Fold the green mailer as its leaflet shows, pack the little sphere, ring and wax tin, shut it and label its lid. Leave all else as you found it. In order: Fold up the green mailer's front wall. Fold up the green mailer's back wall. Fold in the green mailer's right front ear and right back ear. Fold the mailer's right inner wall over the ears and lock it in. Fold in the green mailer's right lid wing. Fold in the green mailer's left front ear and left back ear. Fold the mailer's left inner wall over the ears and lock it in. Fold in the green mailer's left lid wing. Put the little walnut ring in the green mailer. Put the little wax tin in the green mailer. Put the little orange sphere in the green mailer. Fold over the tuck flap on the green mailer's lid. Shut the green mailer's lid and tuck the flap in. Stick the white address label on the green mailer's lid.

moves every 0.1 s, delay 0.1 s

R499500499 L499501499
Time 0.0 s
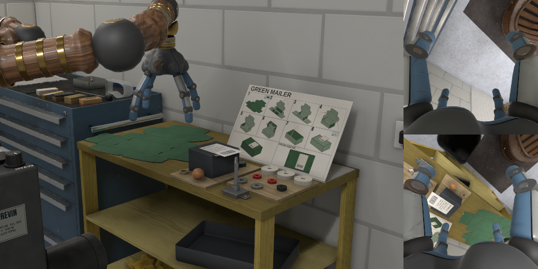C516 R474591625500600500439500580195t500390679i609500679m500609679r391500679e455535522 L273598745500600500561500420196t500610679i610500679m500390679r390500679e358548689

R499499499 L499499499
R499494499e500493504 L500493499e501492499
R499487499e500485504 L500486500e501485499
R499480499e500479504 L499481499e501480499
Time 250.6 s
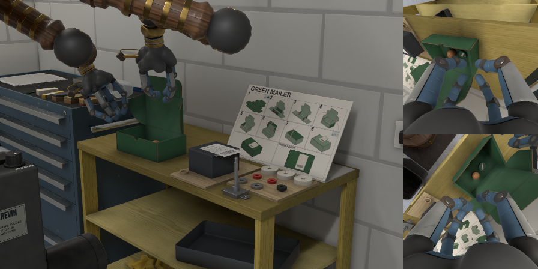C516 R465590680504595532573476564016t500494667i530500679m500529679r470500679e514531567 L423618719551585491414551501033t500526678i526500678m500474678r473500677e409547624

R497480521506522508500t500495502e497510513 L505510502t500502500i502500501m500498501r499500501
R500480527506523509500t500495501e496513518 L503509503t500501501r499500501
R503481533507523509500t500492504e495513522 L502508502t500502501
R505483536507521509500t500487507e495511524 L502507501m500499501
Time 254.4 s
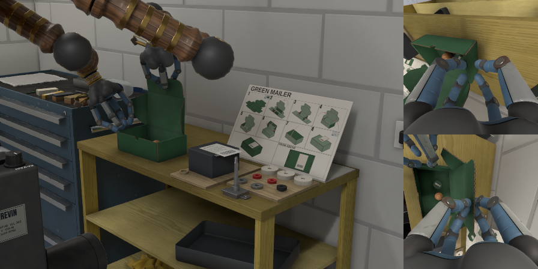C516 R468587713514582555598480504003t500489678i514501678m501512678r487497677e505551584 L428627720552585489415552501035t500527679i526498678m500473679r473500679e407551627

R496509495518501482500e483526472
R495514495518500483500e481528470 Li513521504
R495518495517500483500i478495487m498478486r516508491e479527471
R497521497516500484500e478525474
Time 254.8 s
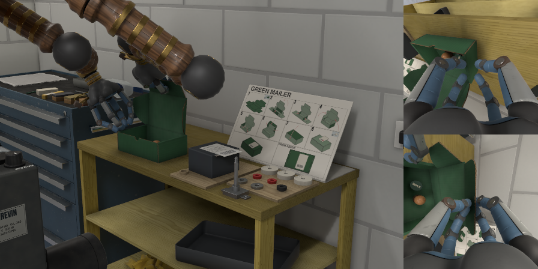C516 R468589711533559574590456495002t500490678i514502678m501512678r487497677e498562572 L428626720552585489415552500035t500527679i528499679m500473679r473500679e407550627

R499524498516501484500t500512492r518502489e477524477 Li513522504
R500525499515501485500
R501524501515500485500
R502524502515500484500i481497488m497480487e483516493
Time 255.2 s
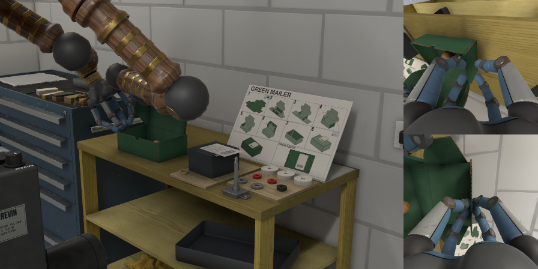C516 R467596711544530585577439481002t500489678i513500678m502511678r489499676e488572562 L428626720552585489415552500035t500527679i528499679m500473679r473500679e408551627

R503523503515500485500e488511501
R504521505515500485500e487512506
R505520506514500486500t500514491i481498488m495480487 Li512522504
R505519506512500488500
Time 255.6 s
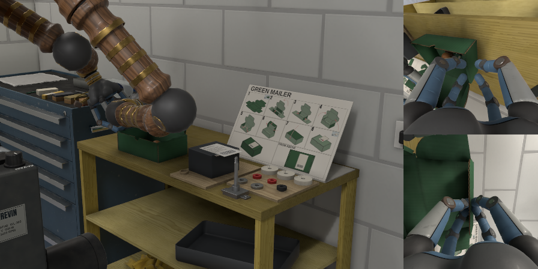C516 R469602712547498588561429466003t500489678i513500678m503511678r489499676e481579561 L428626720552585489415552500035t500527679i528499679m500473679r473500679e408550627

R502515504507500492500
Rm493480486 Li513523504
hold
hold
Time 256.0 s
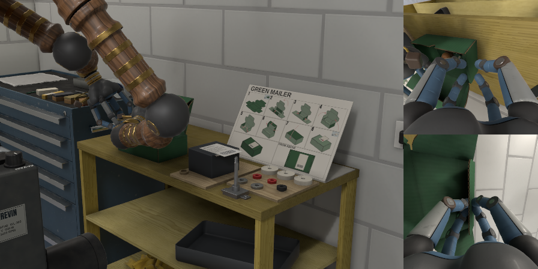C516 R470605714546480586552427456003t500489678i513500678m503512678r489499676e477582565 L428626720552585489415552500035t500527679i527499679m500473679r473500679e408550627

R496497495491500509500t500509495i488498494m496487493r510501494
R492489491484500516500t500501499i498499499m499497499r502500499e501495473 Li513523503
R489486489483500516500t500499500i501500500m500501500r499500500e501495475
R488485490486500513500t500499500i502500500m500502500r499500500e506492487
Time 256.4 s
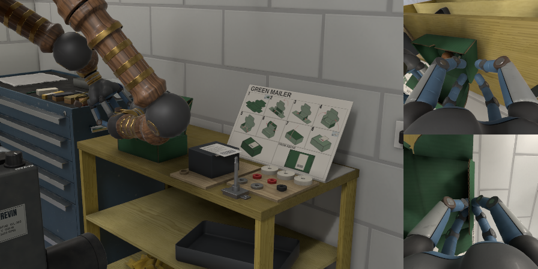C516 R469603712548495588560428463004t500488678i514500678m503512678r488499677e478581559 L428626720552585489415552500035t500527679i528499679m500473679r473500679e408550627

R489486491490500510500t500498500i502500500m500502500r498500500
R490488492492500508500t500498500i502500500m499503500
R491491491494500506500t500492500i507500500m498509500r492501500
R491493490496500504500t500487500i515500500m497515500r486501501
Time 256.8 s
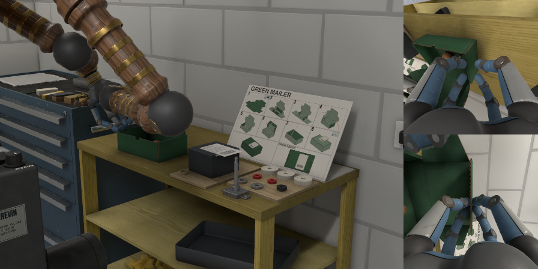C516 R465597708547517587571434475009t500486679i517500679m503514678r486499677e480578555 L428626720552585489415552500035t500527679i527500679m500473679r473500679e408550627

R490493487496500503500t500482500i522499499m498518500r480501501
R489492483496500504500t500481500i520500500m499519501r479501502
R487490478495500505500i512500501m499513501r486500501 Li512523502
R486489475494500506500i504500501r493500501e509489491
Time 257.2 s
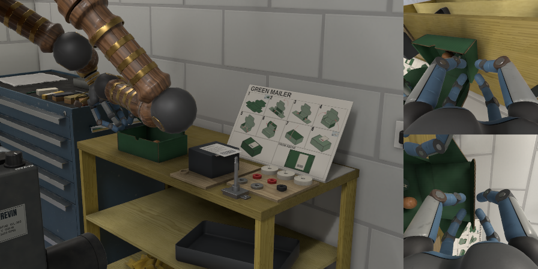C516 R461594702545525586575437479045t500467679i535500678m501532678r468500678e482576553 L428626720552585489415552500035t500527679i528500679m500473679r473500679e408550627

R490493483495500504500
R496498495 Li512522503
hold
hold
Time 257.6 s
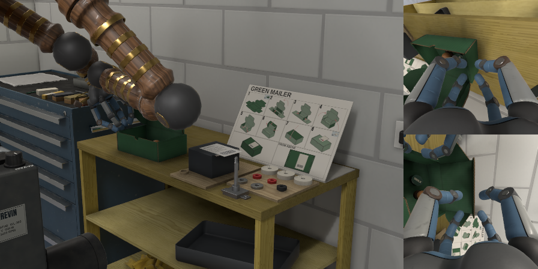C516 R457591694543533584578440483059t500460679i540500679m500539679r461500679e484573550 L428626720552585489415552500035t500527679i527501678m500473679r473500679e408550627

hold
Li512520504
Re495504496
Re484512489
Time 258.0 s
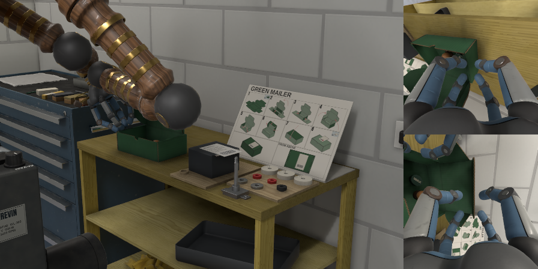C516 R457591695543533584578440483059t500460679i540500679m500539679r461500679e484573550 L428626720552585489415552500035t500527679i528501678m500473679r473500679e408550627

Re476517486
Re473517486 Li511520504
Re473516487
Re473516488 Li511519504
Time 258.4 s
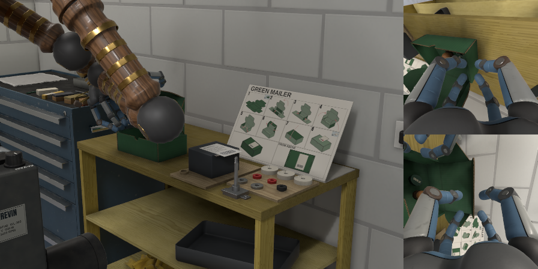C516 R457591695543533584578440483059t500460679i540500679m500539679r461500679e475580545 L428626720552585489415552500035t500527679i528501679m500473679r473500679e408550627

Re472515490
Re472514491
Re473513492
Re473513493
